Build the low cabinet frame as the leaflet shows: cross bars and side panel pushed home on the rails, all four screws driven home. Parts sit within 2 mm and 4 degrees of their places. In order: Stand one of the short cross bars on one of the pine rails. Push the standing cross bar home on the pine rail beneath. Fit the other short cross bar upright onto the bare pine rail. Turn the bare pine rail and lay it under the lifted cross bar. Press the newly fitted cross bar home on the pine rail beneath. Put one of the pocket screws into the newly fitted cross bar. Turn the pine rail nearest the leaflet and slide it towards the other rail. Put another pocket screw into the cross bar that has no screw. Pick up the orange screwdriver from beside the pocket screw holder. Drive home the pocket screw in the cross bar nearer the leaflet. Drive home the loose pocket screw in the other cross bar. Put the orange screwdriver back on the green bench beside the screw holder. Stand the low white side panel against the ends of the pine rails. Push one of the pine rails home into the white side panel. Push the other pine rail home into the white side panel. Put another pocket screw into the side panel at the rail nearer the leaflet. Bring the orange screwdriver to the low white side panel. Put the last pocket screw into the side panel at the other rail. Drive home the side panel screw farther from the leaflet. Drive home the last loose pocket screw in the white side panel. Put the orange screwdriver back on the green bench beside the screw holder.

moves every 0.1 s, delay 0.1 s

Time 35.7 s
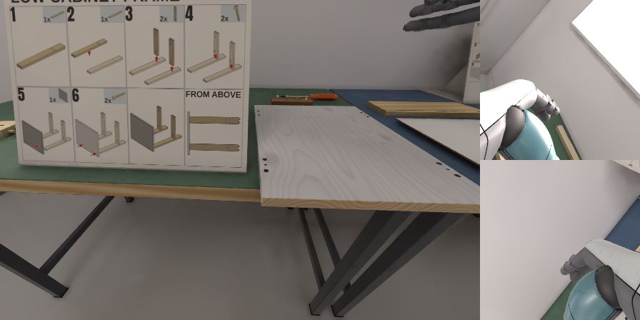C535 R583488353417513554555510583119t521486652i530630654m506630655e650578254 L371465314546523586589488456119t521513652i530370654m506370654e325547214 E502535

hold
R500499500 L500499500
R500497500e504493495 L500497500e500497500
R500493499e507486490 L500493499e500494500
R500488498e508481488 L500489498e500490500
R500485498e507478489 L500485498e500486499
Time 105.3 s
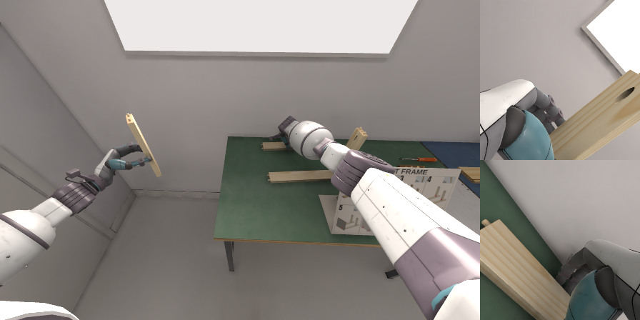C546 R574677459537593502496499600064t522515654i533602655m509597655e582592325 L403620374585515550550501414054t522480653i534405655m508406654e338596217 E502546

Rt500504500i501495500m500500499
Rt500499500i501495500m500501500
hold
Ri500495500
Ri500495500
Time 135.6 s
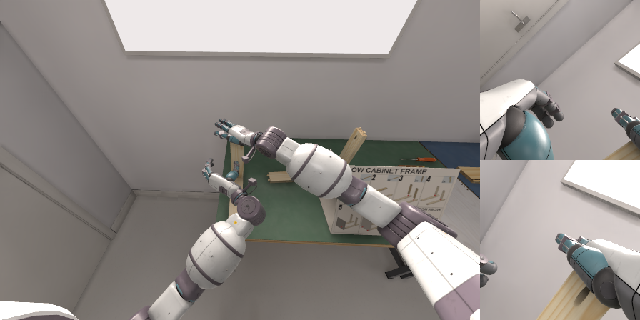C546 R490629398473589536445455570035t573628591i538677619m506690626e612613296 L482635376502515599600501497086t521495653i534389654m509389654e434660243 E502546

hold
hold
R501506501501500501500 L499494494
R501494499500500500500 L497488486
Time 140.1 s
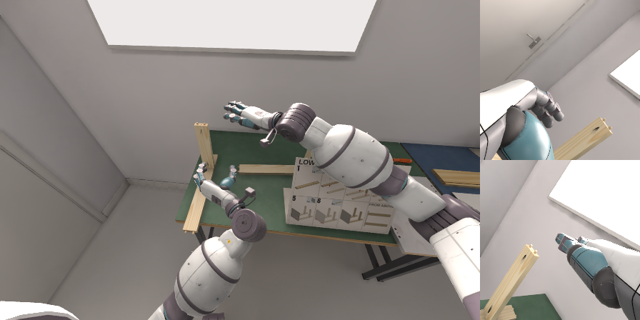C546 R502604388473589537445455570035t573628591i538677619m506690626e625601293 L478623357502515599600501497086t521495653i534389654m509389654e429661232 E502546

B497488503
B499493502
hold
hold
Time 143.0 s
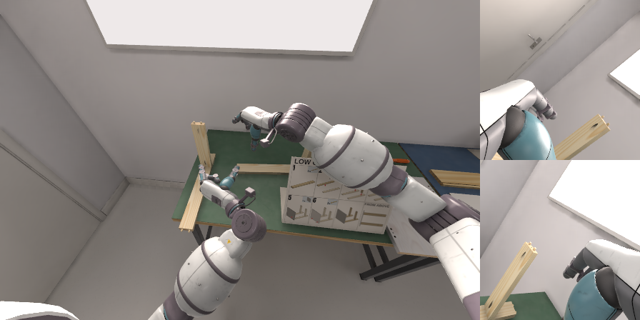C546 R503604388473589537445455570082t522488652i522625654m509555593e626601293 L478623357502515599600501497081t522512652i522377655m508446593e430661231 E502546

R538489508502499496500t500511500i500493499 L494509497499510514500t500489501i500507499
R548487509503499495500t500511500i500494499 L493511497499513518500t500489500
R555488509503499495500t499511500i499494499 L492513496499515520500t500488500i500505499e436482497
R556491507503499495500t500510500i500492500 L491513496499516520500t500495500
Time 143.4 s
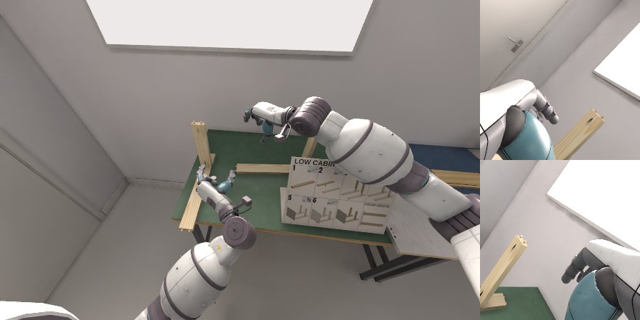C546 R516600391478589539442456568062t522502653i522613655m509555593e634594289 L477626356511518598597519485061t522498653i522388655m508446593e416658229 E502546

R557492505503499495500t500510495i500490496 L491512496499516520500t500495500i500504500
R557495504502499496500t501511488i501489491 L491513495499516520500i500504500
R557495503502499496500t502510485i502490486e530472471 L492512495499516519500t500498500i500501500
R557497502502499496500t502506488i503491484 L492512495499517519500t500492500i500508500m500500497
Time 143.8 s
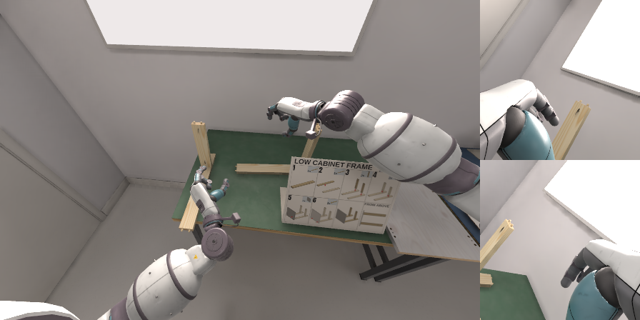C546 R539597394483589542438457566042t522516649i522601651m509555593e647584278 L474632355526525593583544465051t522490653i522392655m508446593e391649229 E502546

R557499501502499496500t501506490i502491489 L491511495499517519500t499500500i499501500m500500499e443462508
R557502501502499496500t501508494i502490494 L491511495499517519500t500496500i500504500e446459509
R558504502502498496500t500510496i501490499 L491511495499517519500t500503500i500498500m500500502e451457509
R557504501502498496500t500509499i501490500 L492510495499517519500e455456509
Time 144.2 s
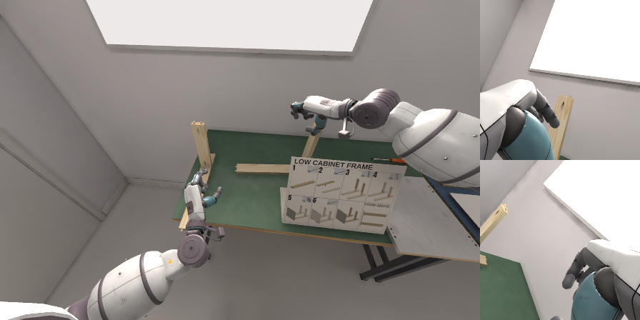C546 R562596394487588545435458564026t524525634i525589635m509555593e657574266 L471637352539535585558563448046t521487653i521396655m508446592e369634231 E502546

R558507501502498495500i501490501 L491510494499517518500t500503500
R557510501501498495500t500505500i501495500 L492511493499518518500
R556510502501498495500t500506500i500495500 L491510494499518518500
R556511502501498495500t500508500i500498500 L491509494500518518500
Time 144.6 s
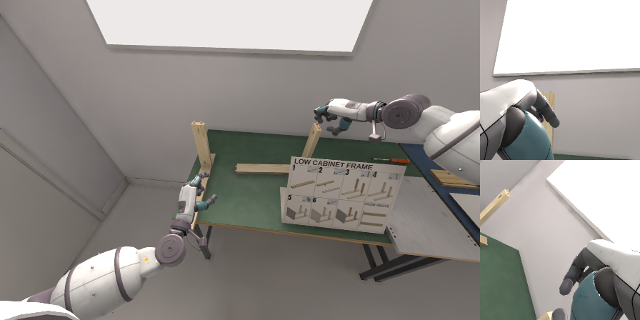C546 R585599395492588547431461560011t524534633i526577636m509555593e663567256 L468642349547547575527573437048t522489653i522395655m508446593e352617235 E502546

R556513503502498495500t501499499i501495498 L492509494500518518500
R555515503502498494500t500497500i500499500 L492510493500518518500
R554517504502498494500t500499500 L492509493500518518500
R553519505502498493500t500503500e502499494 L491509492500518518500
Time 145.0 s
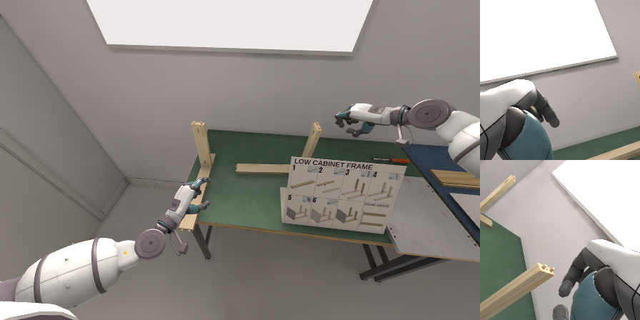C546 R608604396496587549426464557007t525537633i527573635m509555593e665565249 L465647346550559563491576435048t522489653i522395655m508446593e342601238 E502546

R553521506502498493500t500505500 L492508492500518518500
R552522506502498493500t500504498i501497498 L492508492500519518500
R551525506502499492500t500502500i500501500 L492507492500519518500
R550528507503499492500t500501500i500501500 L491508492500518518500
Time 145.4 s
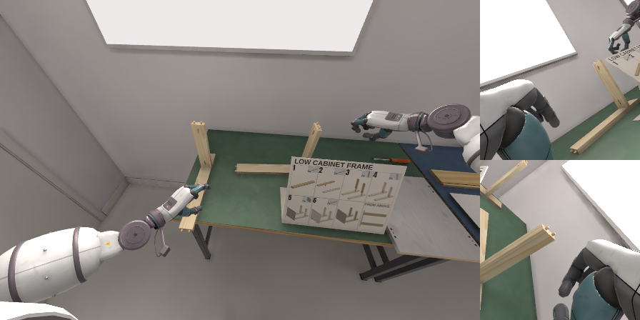C546 R630612398502586552421469554003t524540633i527574635m509555593e665566247 L461651342547572551457570442048t522489653i522395655m508446593e336588240 E502546

R548531508504500491500 L492508492500518517500e494479509
R547533508504500491500 L492507492500518517500e496485506
R545534508505501491500 L491507492500518518500e497490503
R542537508505502491500 L491508491500518518500
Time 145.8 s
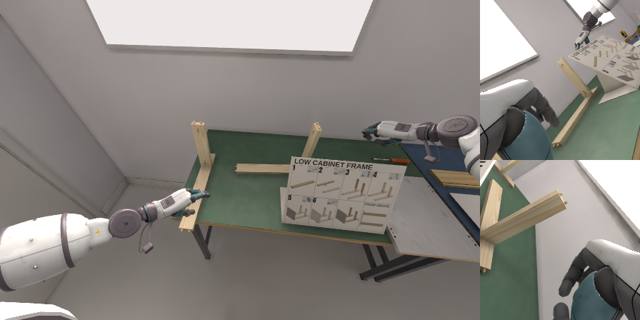C546 R650624401511582556418476551003t524541633i527575635m509555593e663572249 L457655338540582541429556457048t522489653i522395655m508446593e333579243 E502546

R540541508506503490500e493520506 L489510491500518519500
R538542508507503489500e491522506 L490507491500518518500
R536544508508504489500e488527504 L489508491500518518500
R533546508509506489500e485534504 L488509492499518518500
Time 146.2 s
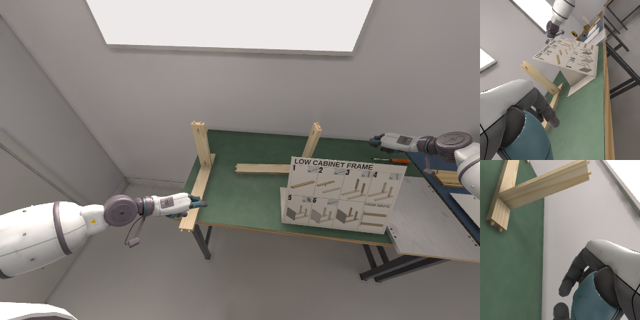C546 R667639405522575562416482551003t524541633i527575635m509555593e660580252 L452658333527590534409535478048t522489653i522395655m508446593e332577245 E502546

R530550507510507489500e481540504 L487510492498518518500e504506509
R527551506511508489500e476545504 L486509492498517518500e504508509
R521544505510508490500e475543503 L487508493498515516500
R515536503508507492500e477538502 L490507494498511512500
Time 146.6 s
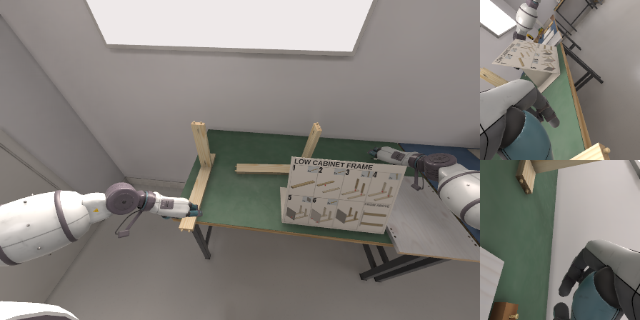C546 R680658408537563569418486556003t524541633i527575635m509555593e652596254 L446663330511595528401511502048t522489653i522395655m508446593e333578248 E502546

R508520501505504495500e485523501 L494504497499507507500
R503508500503502498500e494510500
Re499501499
hold
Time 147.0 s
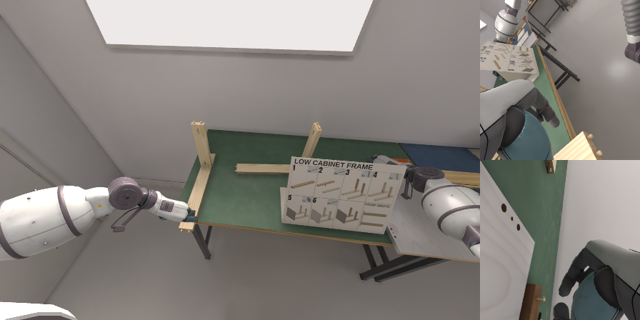C546 R685667409545554571421487559003t524541633i527575635m509555593e646606255 L442664328503596526401500513048t522489653i522395655m508446593e334579250 E502546

hold
hold
hold
R499499501 L500499501
R498498502
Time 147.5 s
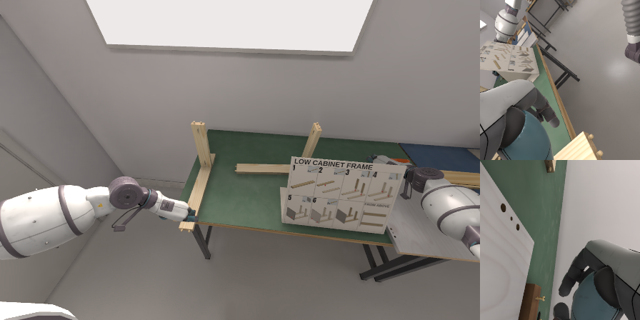C546 R685667409545554571421487560003t524541633i527575635m509555593e646606255 L442664328503597526401500513048t522489653i522395655m508446593e334579250 E502546

hold
hold
hold
hold
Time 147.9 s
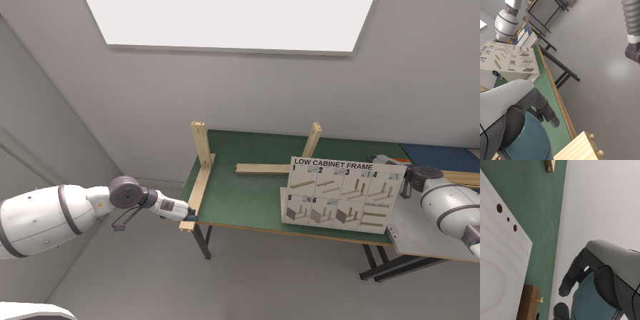C546 R684667410545554571421487560003t524541633i527575635m509555593e646606255 L442664329503597526401500513048t522489653i522395655m508446593e334579250 E502546

R502505501
R502510501
R501515501
R500514501 L500500501
R500513500
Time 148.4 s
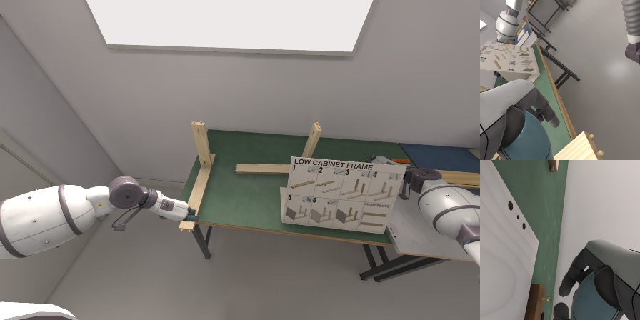C546 R685670410545554571421487560003t524541633i527575635m509555593e644608257 L442664328503597526401500513048t522489653i522395655m508446593e334579250 E502546

R500511500
R500509500
R500506500
R500505500
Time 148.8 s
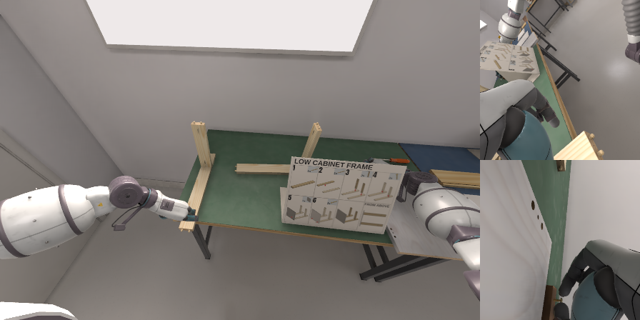C546 R685675410545554571421487560003t524541633i527575635m509555593e641611259 L442664329503597526401500513048t522489653i522395655m508446593e334579251 E502546

R500505500
hold
hold
Rt501500501
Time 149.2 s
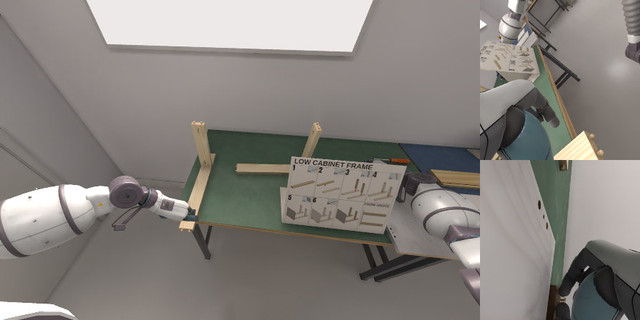C546 R685676410545554571421487560002t523542632i527575635m509555593e640612260 L443664329503596526401500513048t522489653i522395655m508446593e334579251 E502546

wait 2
R499501501t502499501
R499500501t502500501i500498500
Rt501504501i500495500
hold
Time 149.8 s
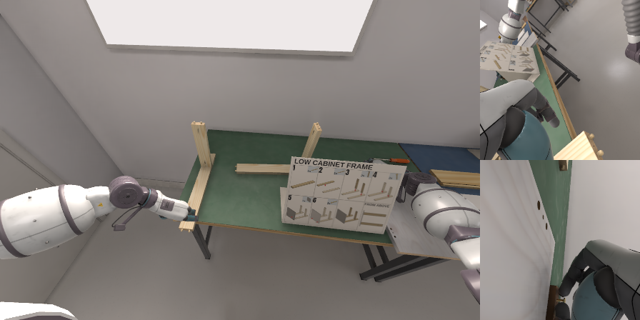C546 R685675410545554571421488560002t524542633i527574635m509555593e640612260 L442664329503597526401500513048t522489653i522395655m508446593e334579251 E502546

Rt501504500i501495500
Rt501504500i501495500
Ri501495500
Rt500504500
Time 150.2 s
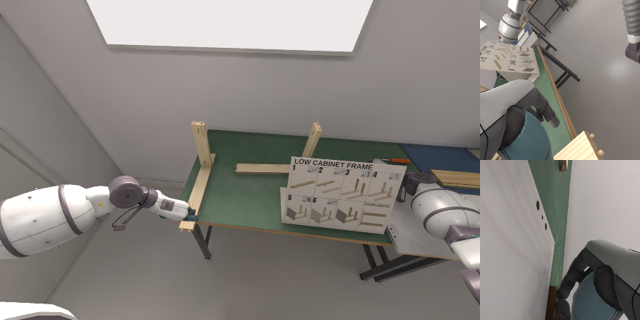C546 R685675410545554571421487560000t524547633i528569636m509555593e640612260 L443664329503596526401500513048t522489653i522395655m508446593e334579251 E502546

Rt500501500i500499500
Rt500501499i500497499
Rt500503498i500496498m500499496
Ri501495498
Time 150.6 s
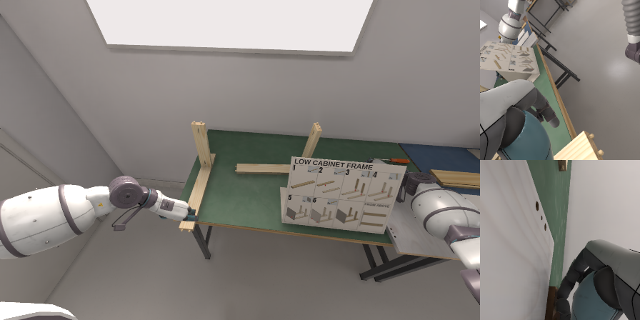C546 R685675410545554571421487560000t524548633i527568636m509555593e640612260 L443664329503597526401500513048t522489653i522395655m508446593e334579251 E502546

Rm500500496
Rm500500496
Rm500500496
Rm500500496
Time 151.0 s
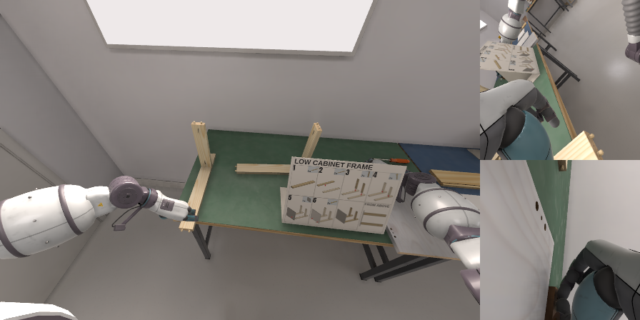C546 R685675410545554571421487560000t524548633i528567636m509554587e640612260 L443664329503597526401500513048t522489653i522395655m508446593e334579251 E502546

Rm500500496
R501501500
R502499500m500501497
R502496501
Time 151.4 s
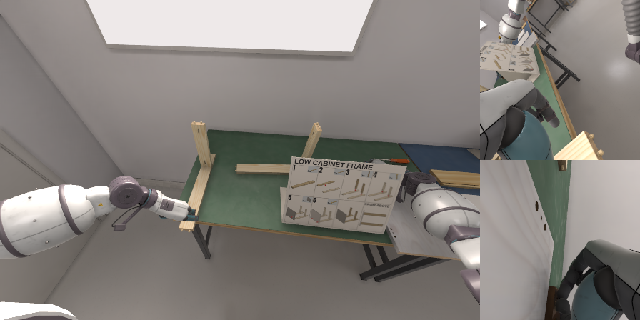C546 R685675410545554571421487560000t524548633i528567636m509554583e640612260 L443664329503597526401500513048t522489653i522395655m508446593e334579251 E502546

R503494502
R503491502
R502491501t500502499i500497498m500500501
R502489502m500500502
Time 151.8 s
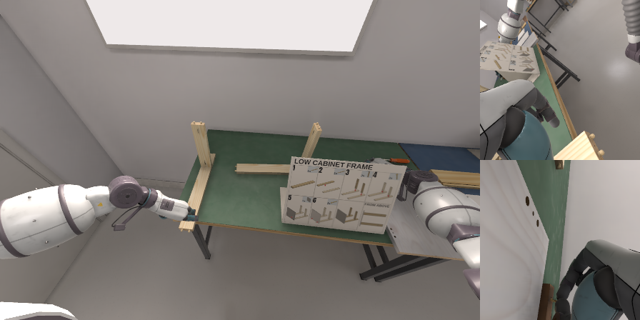C546 R685673411545554571421487560000t524548634i528567636m509555581e641611260 L442664329503596526401500513048t522489653i522395655m508446593e334579250 E502546

R502487502m500499503
R501483502e510487496
R500480501m500500502
R500481500
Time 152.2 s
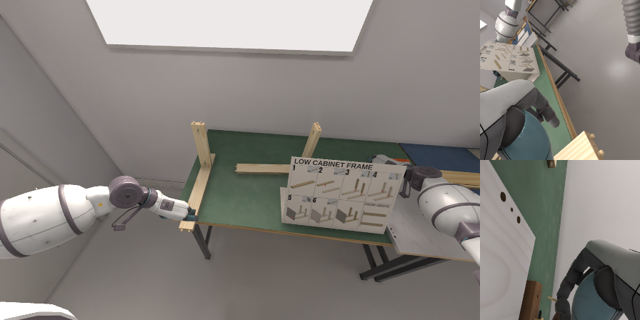C546 R686667412545554571421487560000t524548633i528566636m509554584e644608259 L442664329503596526401500513048t522489653i522395655m508446593e334579250 E502546

hold
R500498500
hold
hold
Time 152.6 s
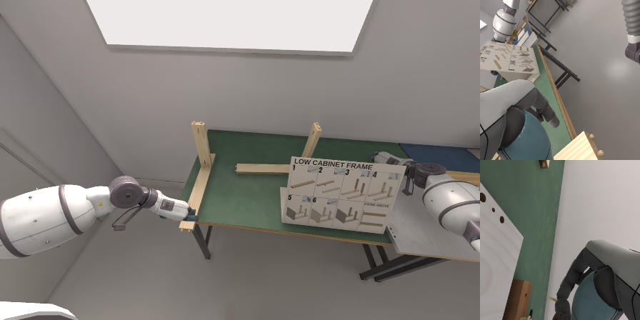C546 R686663412545554571421487560000t524548633i528566636m509555585e646604257 L442664329503597526401500513048t522489653i522395655m508446593e334579251 E502546

R493491503497497501500
R484480507494493503500
R474467512492490505500
R467464514489488506500
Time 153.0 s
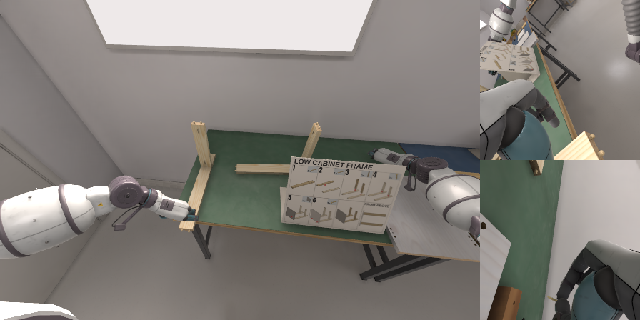C546 R681658414540558571418488556000t524548633i528566636m509555585e648601259 L442664329503596526401500513048t522489653i522395655m508446593e334579251 E502546

R462461516489488506500
R462461516489488505500t500503498e504470525
R459464516490489504500i501497498m500500499e501474526
R458463517490490504500i501496498m500500498
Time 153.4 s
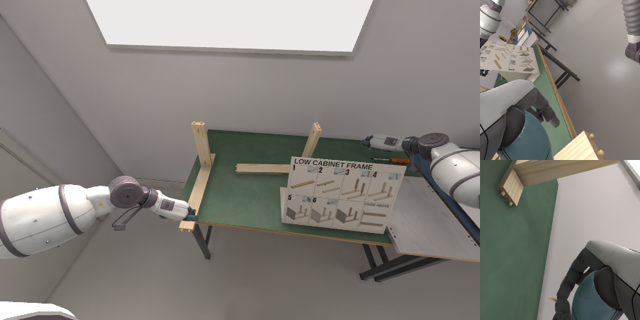C546 R666644419524570567411490544000t524548633i528566636m509555585e651589266 L442664329503597526401500513048t522489653i522395655m508446593e334579251 E502546

R456465516491491503500m500500497
R455468515492492502500
R453470515493493502500m500500498
R452471514493493501500e492486523
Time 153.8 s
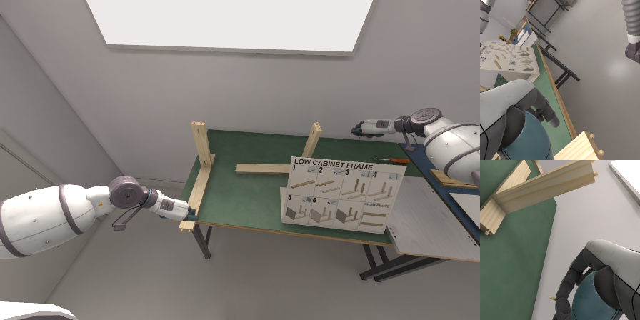C546 R648631425515578561406491534000t524549633i528566635m509555582e650582275 L442664329503597526401500513048t522489653i522395655m508446593e334579251 E502546

R452473513494494501500i500498499m500500501e492486522
R450476512495495500500t500502500e491488521
R449477512496496500500m500500503e489491520
R448479511496496500500e489492520
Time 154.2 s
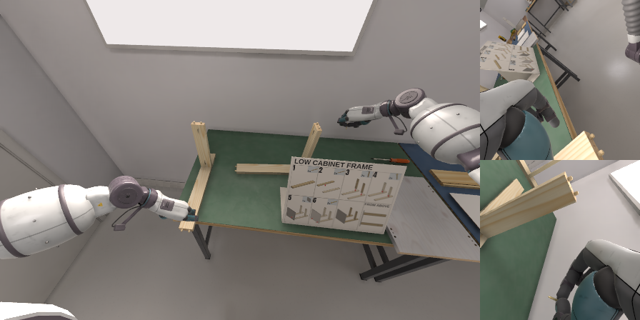C546 R628621430510583555404493528000t524549633i528566636m509555582e647576284 L442664329503596526401500513048t522489653i522395655m508446593e334579251 E502546

R447482509496497500500e489494519
R446484508497497499500e489495518
R445484508498497499500e488495518
R445487507498497500500e486495518 L500501500
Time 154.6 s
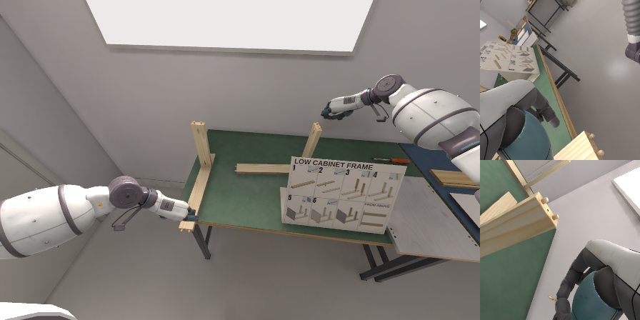C546 R607613434509585552403496524000t524549633i528566636m509555584e642574291 L442664329503596526401500512048t522489653i522395655m508446593e334579250 E502546

R444490505498498500500 L499506501499499500500
R445489505499498500500 L497511503
R443493503499498499500 L498518502
R444495503 L499522501
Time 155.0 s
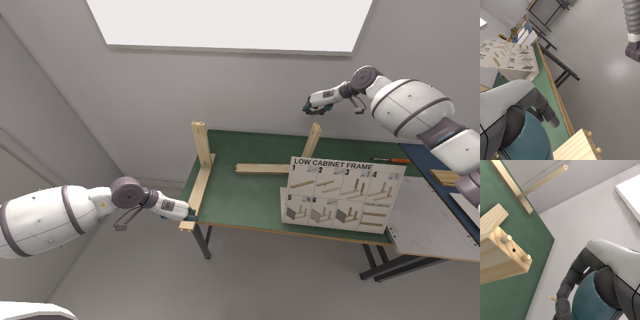C546 R584609436508586550402497521000t524549633i528566636m509555584e636572299 L442667330503597525401500512048t522489653i522395655m508446593e335580251 E502546

R443493502500499500500e484496517 L500521501
R444494501499499500500e483496518 L499519501
R444496500e481498518 L500515500
R442500499e479502518 L500513499
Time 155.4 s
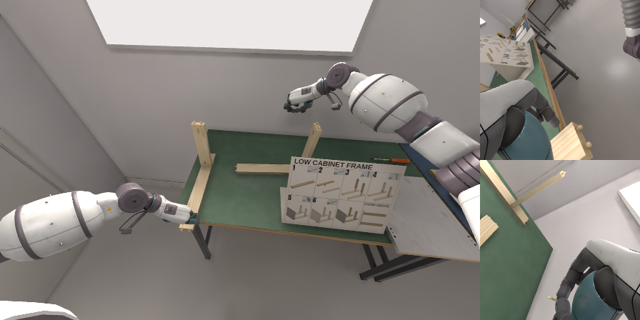C546 R562607437508587549402498520000t524549633i528566636m509555584e630571306 L442675330503597525401500512048t522489653i522395655m508446593e336585251 E502546

R443498500e479500517 L500507500
R443498499e478500518 L500503500t500498500i500501500
R443501498499499501500e476502518 Lt500494500i500504500
R443501497 L500500500
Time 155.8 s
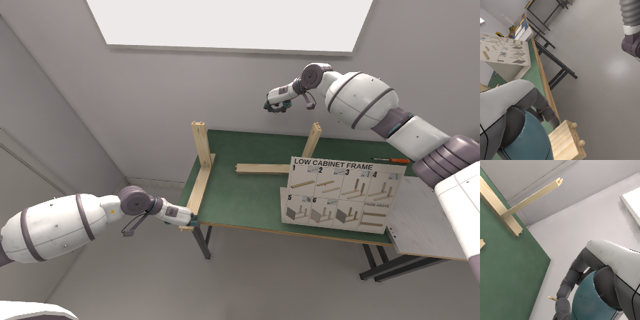C546 R539607436508587549402498520000t524549633i528566636m509555584e621571313 L442678329503597525401500512048t521489653i522396655m508446593e337586251 E502546

R444499497500500501500 Lt500495500i500504500
R443501497 Lt500496500i500504500
R443502496500501502500 Lt500496500i500505500
R443501496499501502500e470500516
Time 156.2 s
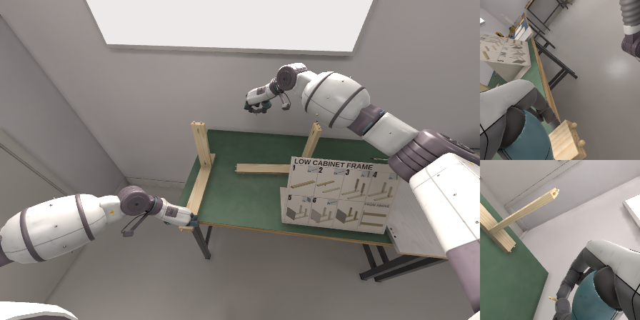C546 R516607435507587548402497520000t524549633i528566636m509555584e610573320 L442678329503597525401500512039t522482653i522401655m508446593e337586251 E502546

R444501496499501502500 Lt500496500i499500500
R445500496499501502500 Lt500501500i500501500
R453502496499501502500 Lt500490499i501512499m500500498
R465501497 Lt501479497i503524496m500501496
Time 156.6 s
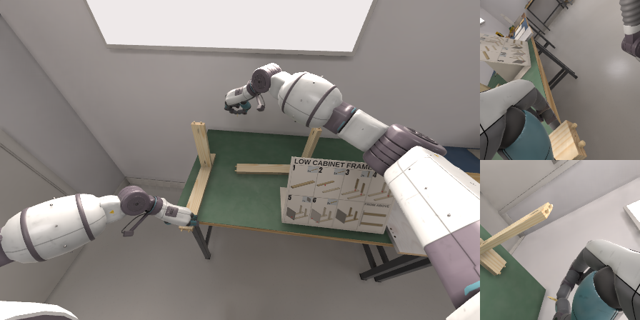C546 R493607433505588547402495521000t524549633i528566636m509555584e597573326 L442678330503597525401500512037t521481653i521402655m508446593e337586251 E502546

R482499499500501501500 Lt502470494i504531493
R494500499 Lm500500496
Lt502468493i504531493m500500496
Lt503468493m500500496
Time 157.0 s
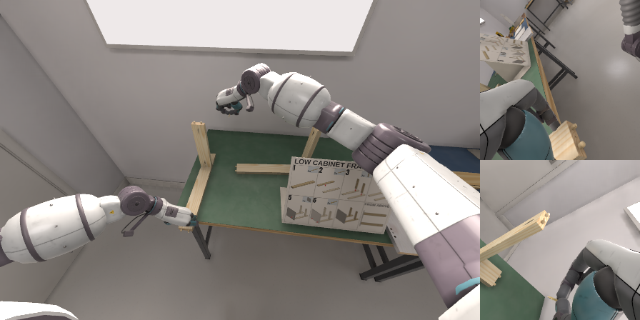C546 R486607433505589546403494523000t524549633i528566636m509555584e591574329 L442678329503597525401500512033t521479653i521405655m508446588e337586251 E502546

Lm500500496
Lm500500496
hold
L500499500m500500496
